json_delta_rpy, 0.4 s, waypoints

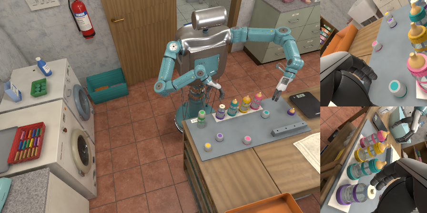R 437 -74 1037, 31 -12 -94, 32 95 -2, 64, tips 16 7 124, 21 86 126, 4 86 125. L 550 310 1033, -1 -1 -100, -66 75 0, 58, tips 15 -10 124, 21 -83 125, 4 -83 125. Base. Camera 1248 -567 2063, -64 9 -76, 25 96 -9

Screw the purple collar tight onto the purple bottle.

{"right": {"position": {"x": -1.4, "y": 16.9, "z": -25.9}, "rotation": {"roll": -7.2, "pitch": -20.0, "yaw": 15.7}, "grip": 0.67, "thumb": {"thumb_x": 0.0, "thumb_y": -0.1, "thumb_z": 0.7}, "index": {"index_x": 0.4, "index_y": 0.5, "index_z": 0.0}}, "left": {"position": {"x": 43.2, "y": 82.8, "z": -51.5}, "rotation": {"roll": 0.4, "pitch": -0.2, "yaw": 15.0}, "thumb": {"thumb_x": -0.4, "thumb_y": 0.6, "thumb_z": -0.4}, "index": {"index_x": 0.3, "index_y": 0.1, "index_z": -0.2}, "middle": {"middle_x": 0.1, "middle_y": -0.4, "middle_z": -0.8}}, "base": {"forward": 0.1, "left": 0.0, "turn_left": 0.0}}
